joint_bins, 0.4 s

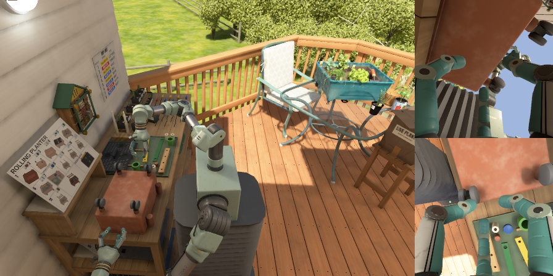R joints 105 73 -88 112 -96 103 -117, 409 -312 1064, 4 40 -91, 59 -75 -30, 36, tips 0 -21 147, 29 17 147, -20 12 146. L joints 34 26 -30 71 -83 97 -57, 499 69 903, -12 -99 -1, 86 -10 50, 62, tips 0 39 147, 34 -19 146, -34 -19 146. Torso joints 354. Base. Camera 110 756 1999, -5 -79 -61, -100 6 1

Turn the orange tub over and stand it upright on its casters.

74 142 127 75 212 82 97 48 128 134 128 128 128 128 132 126 128 128 126 128 129 128 126 130 111 128 128 128 128 128 128 128 128 128 128 128 128 128
